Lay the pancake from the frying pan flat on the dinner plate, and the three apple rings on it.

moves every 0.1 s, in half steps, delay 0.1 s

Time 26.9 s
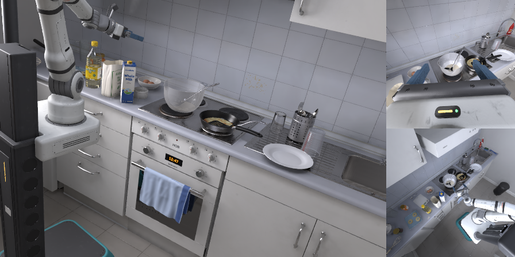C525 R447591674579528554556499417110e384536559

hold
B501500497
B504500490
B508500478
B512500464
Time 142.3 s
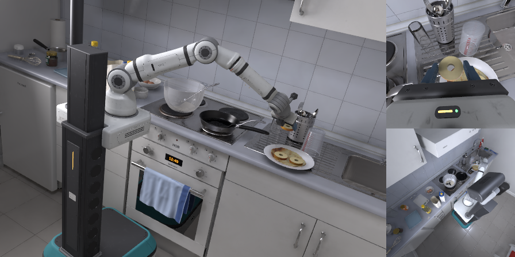C525 R641661630550566556574501433062e528585614

R540590482
R528576492500498497500
R514558498
R506530500
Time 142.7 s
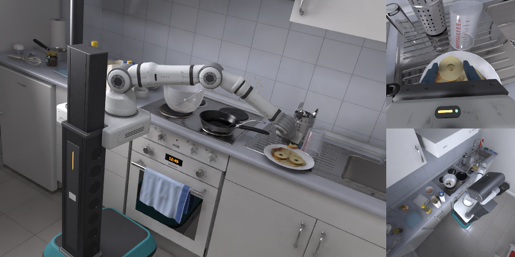C525 R650680626549565558576501435062e536608610

hold
R500498500
hold
R500502500
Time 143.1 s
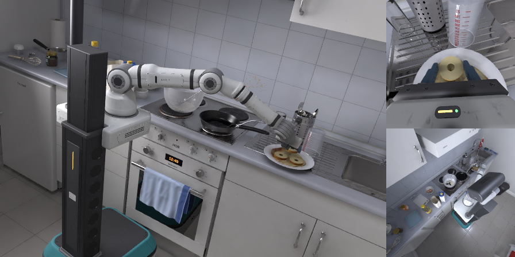C525 R651684626550564558576500435062e537612610

R502514499
R500526497
R499530496
R500524497500500500515
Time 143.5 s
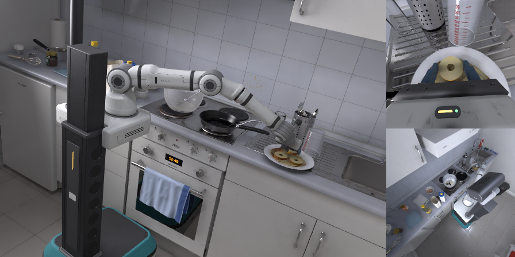C525 R651688625550565558576500435062e538615609

R500512500
hold
hold
hold
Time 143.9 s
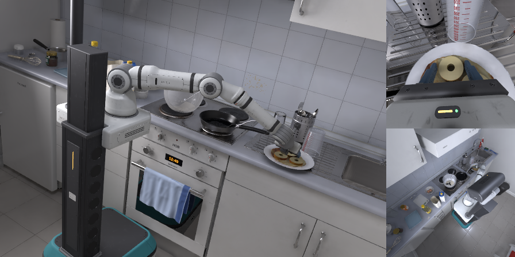C525 R651690625550564558576500435077e538617609

hold
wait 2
R493474492
R486450483
R479430476
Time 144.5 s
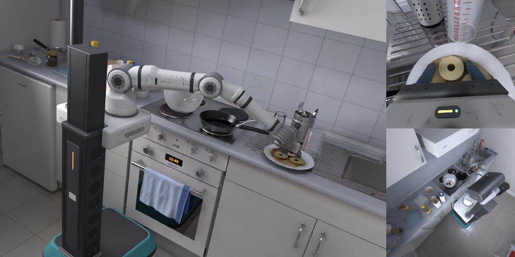C525 R650687624550564558576500435077e537611609

R477428473500500500500
R474424470
R471422467
R474426470
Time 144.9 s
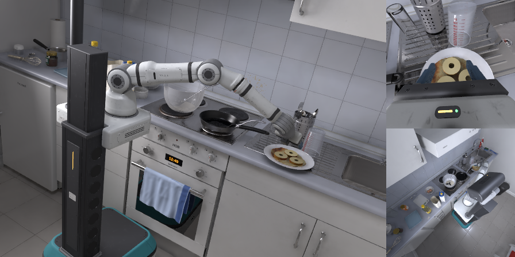C525 R645671618550564558576500434077e532596606

R478438474
R483454480
R487466488
R492482494
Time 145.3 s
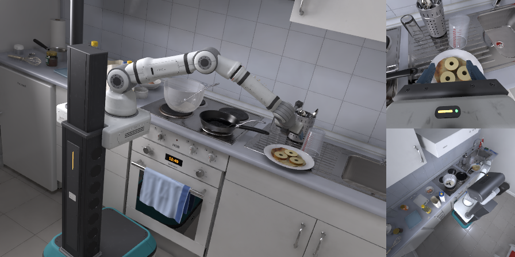C525 R641659613550564558576500434077e528589604

hold
hold
hold
hold
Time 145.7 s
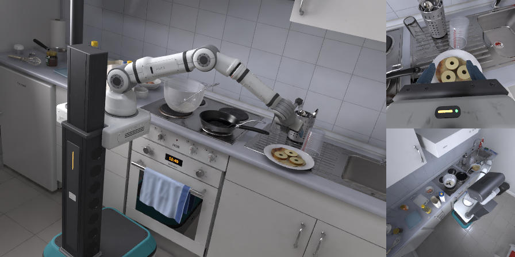C525 R640657612550564558576500435077e527587604

hold
hold
hold
hold
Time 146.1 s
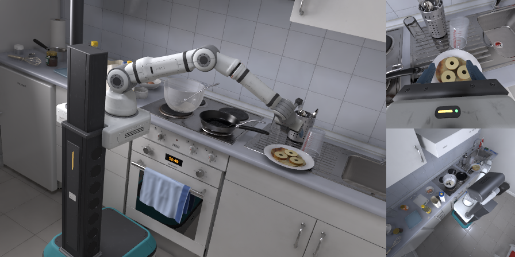C525 R640657612550564558576500435077e527587604

hold
hold
hold
hold
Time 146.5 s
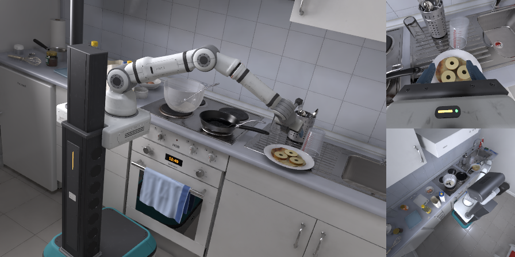C525 R640657612550564558576500435077e527587604

done
